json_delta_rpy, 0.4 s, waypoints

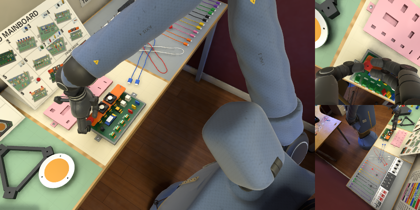R 550 213 809, 0 -1 -100, 78 -63 0, 14, tips 0 -19 158, 15 16 160, -15 17 160. Base. Camera 72 258 1618, 41 -31 -85, -57 -82 3

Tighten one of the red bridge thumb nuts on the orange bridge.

{"arm": {"rotation": {"roll": -0.1, "pitch": -0.4, "yaw": -49.1}, "grip": 0.00, "thumb": {"thumb_x": 0.0, "thumb_y": 4.9, "thumb_z": -1.8}, "index": {"index_x": 0.0, "index_y": -5.3, "index_z": -2.6}, "middle": {"middle_x": 0.0, "middle_y": -6.3, "middle_z": -2.5}}}
